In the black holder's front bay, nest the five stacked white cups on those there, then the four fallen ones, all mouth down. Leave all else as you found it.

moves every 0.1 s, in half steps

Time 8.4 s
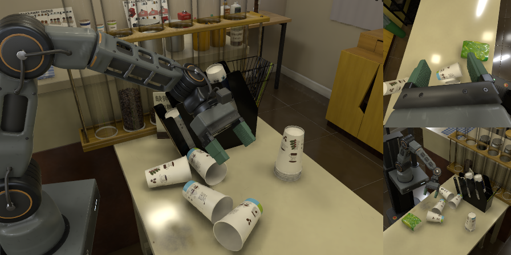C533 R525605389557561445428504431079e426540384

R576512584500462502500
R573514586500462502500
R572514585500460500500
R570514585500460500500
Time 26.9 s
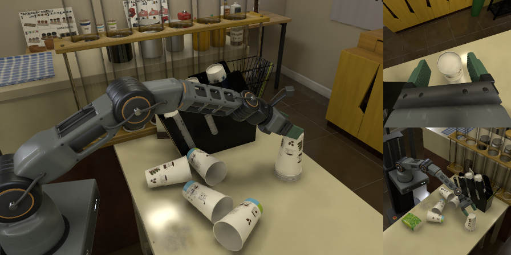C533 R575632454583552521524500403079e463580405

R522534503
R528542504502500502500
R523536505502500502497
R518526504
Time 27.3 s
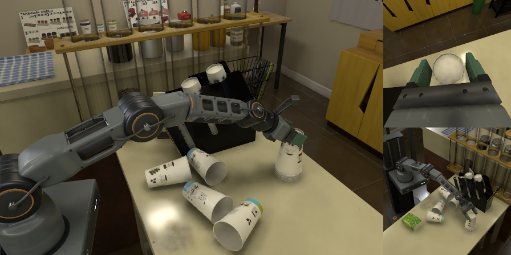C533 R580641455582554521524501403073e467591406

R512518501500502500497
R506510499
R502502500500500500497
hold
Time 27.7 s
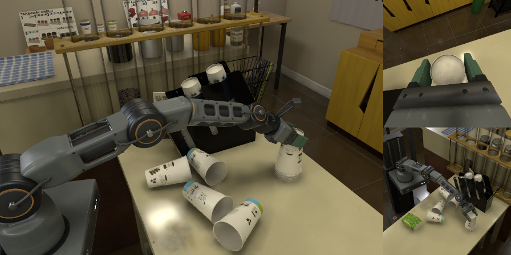C533 R582642455582554520524501403067e468595407

R500500500500500498497
hold
R500498500500500500497
R500494500
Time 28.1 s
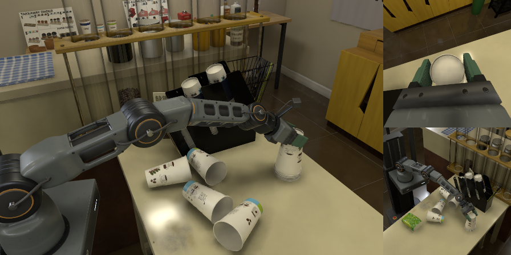C533 R582642455582553520524501403065e468595407

R500488500
R500480500
R500476500
R500484500
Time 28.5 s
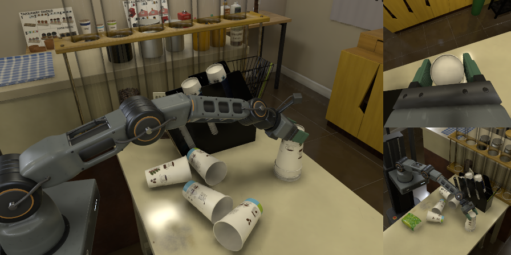C533 R582638455582553520524501403063e467593407

R500494498500500500497
hold
R500500500
hold
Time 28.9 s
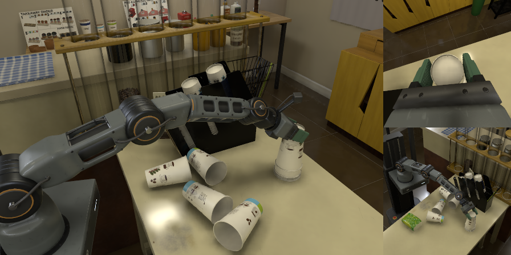C533 R582638455582553520524501403062e467593407

hold
hold
R500476498500500500497
R500450498
R500424498
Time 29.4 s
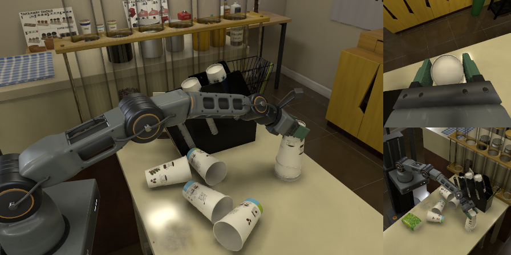C533 R582633455582553520524501403061e467591406

R500412500
R500398500
R496398499500500500497
R492408500
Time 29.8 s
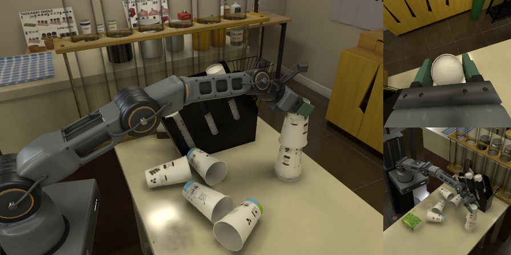C533 R582612455582553521524501403060e465586406

R485424503498502498500
R467436509
R447442517498500498497
R430442522498500498500
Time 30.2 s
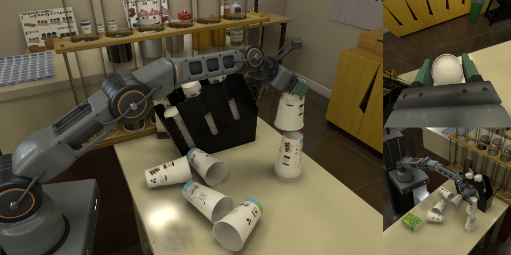C533 R575597457583552520523499403058e459574405

R422446522498500498500
R415448522498500498500
R409450521501500496500
R406452520501500496497
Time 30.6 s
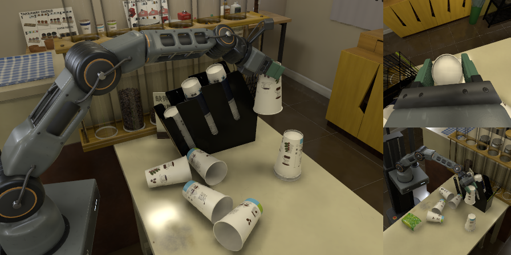C533 R556585462585549520523498403057e444556403

R406456518501498496500
R404458516501498496500
R401460513501498494500
R399464515501498494500
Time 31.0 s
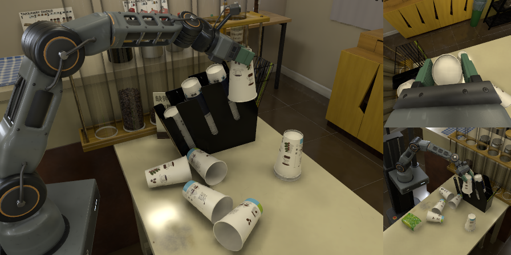C533 R535576465586546521525498403056e428544398

R400468515501496494500
R400474515504496493497
R399482515504496491500
R396490518504496491500
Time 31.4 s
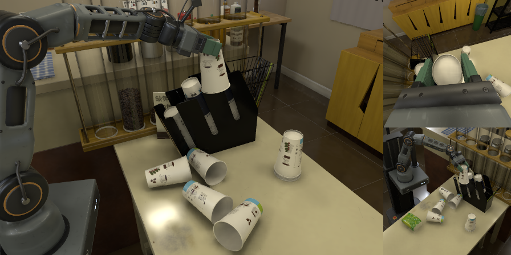C533 R512570467588540525527499404056e414538391

R399500521504494491500
R399512523504492491500
R400524525505492489500
R406536527506492489500
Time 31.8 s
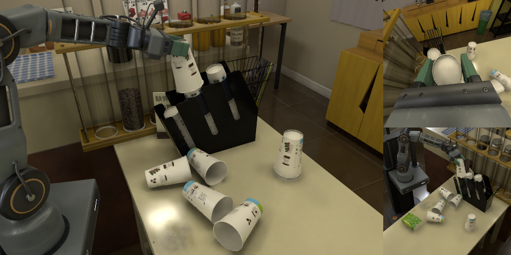C533 R490572472590531530532499405055e406535384

R410544528506492489500
R423548526504492491500
R434548522504492491500
R451542518504494493500
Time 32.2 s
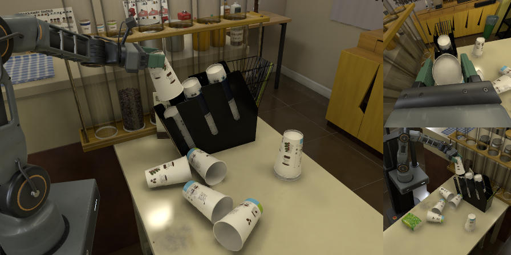C533 R474580476590524536537500407055e403535384

R466532513503496495500
R484518507
hold
R500500500
hold
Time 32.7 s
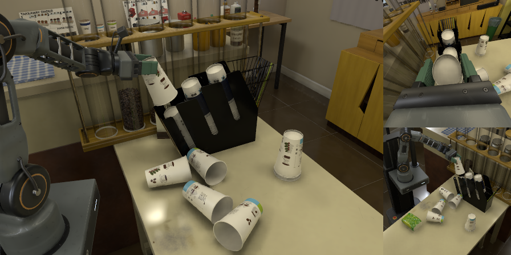C533 R468586478590520539539501408055e403535387

R500502500
R506516501500500502500
R512532503
R517548506
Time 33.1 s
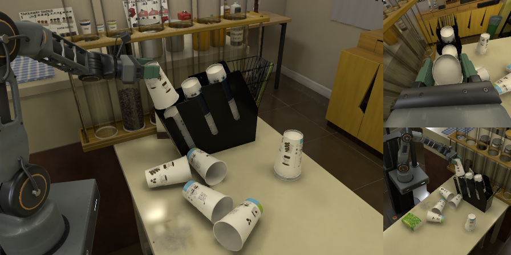C533 R469589478590521539539501408055e404536389

R519558508
R525574509
R528582512500498502500
R528586512
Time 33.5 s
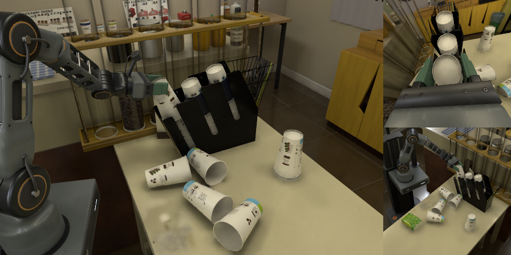C533 R475607481589522539540501408055e409539399

R527584510
R523572509
R521560509
R515546505
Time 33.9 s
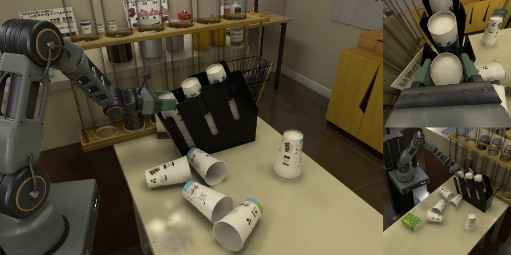C533 R480622483590521539540501408058e415546411

R511534505500500500512
R508520502
hold
R502504500
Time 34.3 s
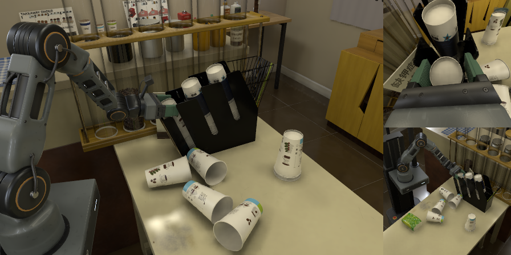C533 R481625483590522539540501408069e417548414

hold
hold
hold
hold
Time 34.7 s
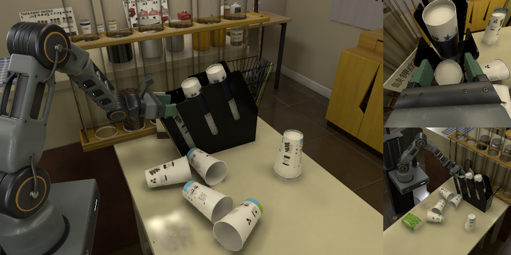C533 R481625483590522539540501408069e417548414

hold
R483486492
R469470483500500502510
R479452475497504505500
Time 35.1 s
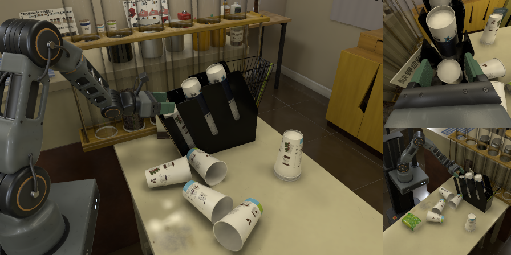C533 R478622482589522539540501408069e414546411

R502438470496508509500
R536430467497508514500
R559428466497508514500
R575434467497508512500
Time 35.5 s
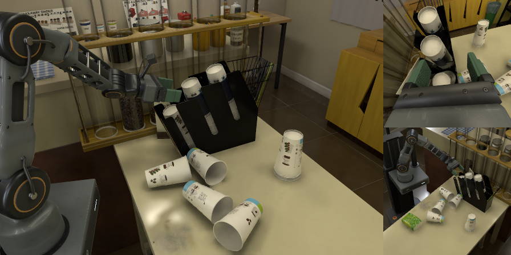C533 R486606474589532533534502406079e411539398

R581444468498508510500
R589458466498508510500
R595470467498506510500
R599488470496504509500
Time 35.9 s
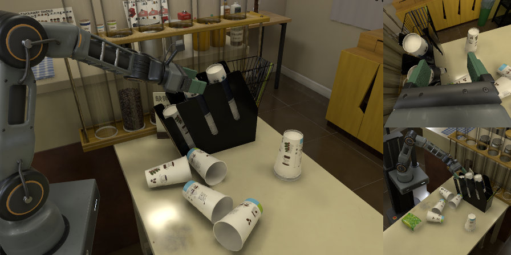C533 R506598468588539528529503404079e415539394

R600502473496504509500
R602516473496506509500
R600528475496506509500
R597536478496504507500
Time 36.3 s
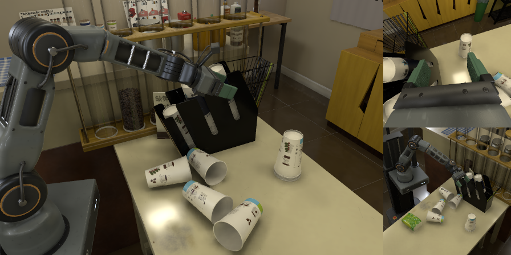C533 R528601462585546524526502403079e426543398

R594540480496502507500
R593546479497502505500
R593550479497502505500
R590556481
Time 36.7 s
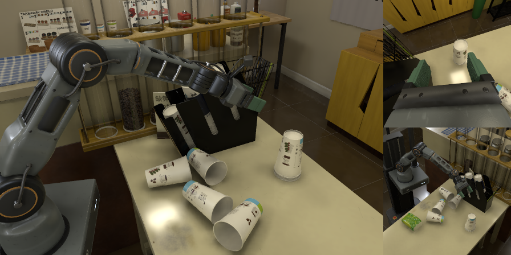C533 R546610459584550522525501403079e441553402

R588558480499502504500
R586562480
R582566481498500502500
R570564487498500502500
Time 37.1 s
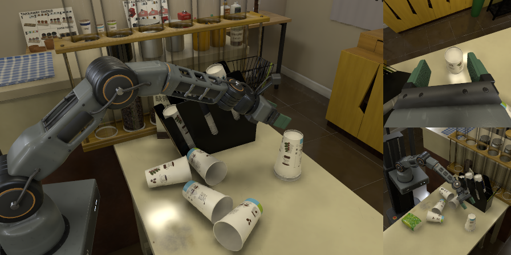C533 R567624454583552521524500403079e455567404

R557560492
R542552497
R529540500
R514522503
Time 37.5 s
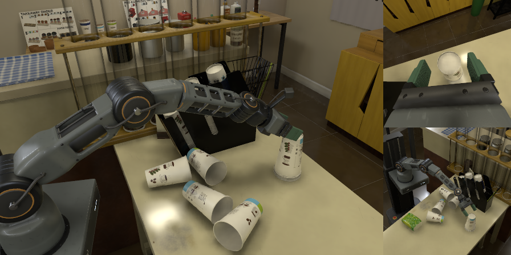C533 R575633454583553521524500403079e463580405

hold
hold
hold
hold
R510518502500500500497
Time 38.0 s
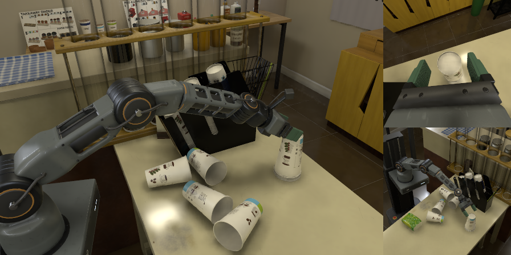C533 R575634454583552520524500403079e463581406

R522534503
R528544504500500502500
R523536505
R518526504
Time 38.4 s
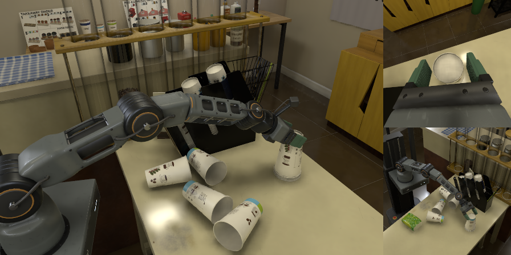C533 R580642455582553520524500403076e467592407

R512518501500500500497
R506510499
R502502500500500500497
hold
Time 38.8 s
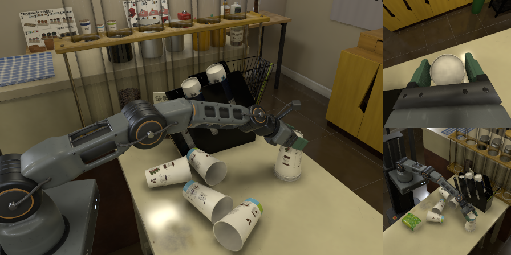C533 R582645455582554520524500403070e468596407

R500500500500500500497
hold
R500498500500500500497
R500492500
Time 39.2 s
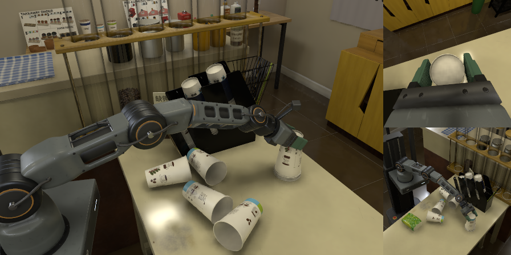C533 R582644455582554520524500403065e468596407

R500486500500500500497
R500480500
R500478500
R500484500500500500497
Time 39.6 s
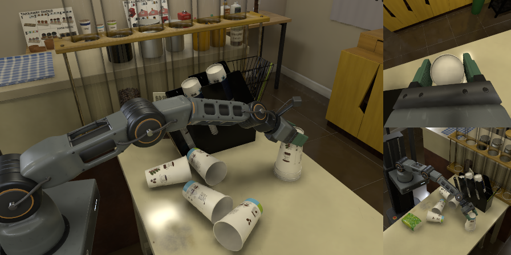C533 R582641455582554520524500403064e468594407

hold
hold
R500476498
R500450498502500498497
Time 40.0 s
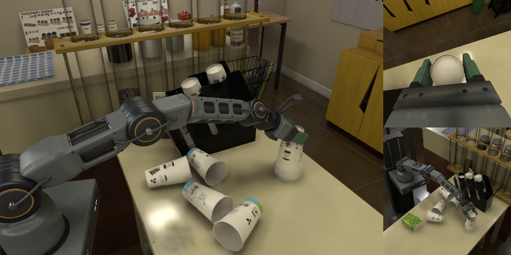C533 R582638455582554520524500403062e467593407

R500426498
R500412500500500500500
R500400500
R498396500500500500497
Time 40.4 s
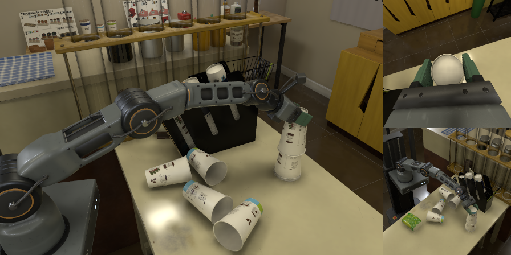C533 R582623455582553521524501403060e466587406

R492404500
R481418502498502498500
R461426510499502496500
R443436518499502496497
